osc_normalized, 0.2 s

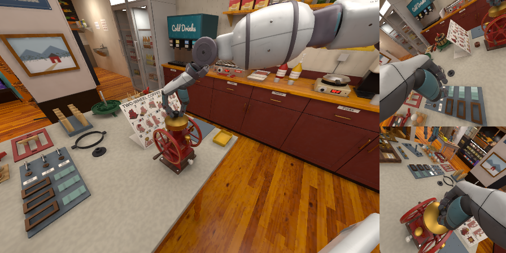R 668 -156 316, -3 -1 -100, 53 85 -2, 15, tips 21 39 152, 33 75 154, 9 75 154. L 662 424 338, 1 0 -100, -85 53 0, 13, tips 22 -41 154, 34 -75 155, 9 -75 155. Base. Head -22 37. Camera 212 -33 599, 74 -30 -61, -38 -93 0

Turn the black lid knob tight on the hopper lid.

[0.004, 0.001, 0.001, -0.003, -0.004, -0.366, 1.00, 0.000, -0.007, 0.000, 0.000, 0.000, 0.000, 0.000, 0.000, 0.006, 0.000, 0.000, 0.000, 0.000, 0.000, 0.000, 0.78, 0.000, 0.000, 0.000, 0.000, 0.000, 0.000, 0.000, 0.000, 0.000, 0.000, 0.000, 0.000, 0.000, 0.000]
